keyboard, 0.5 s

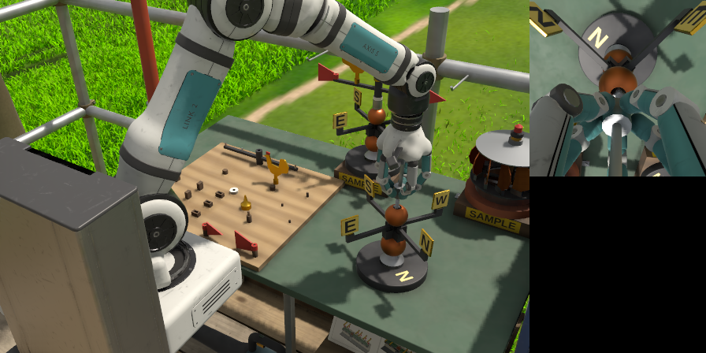R 247 679 988, -1 100 0, -20 0 98, 20, tips 0 -18 147, 16 -6 147, 10 14 146, -11 15 146, -18 -6 147. Base. Camera 901, -3 54 84, 100 5 0

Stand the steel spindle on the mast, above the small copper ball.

> a1 f1 w1 x15 index 1 0 2 little 2 -1 0
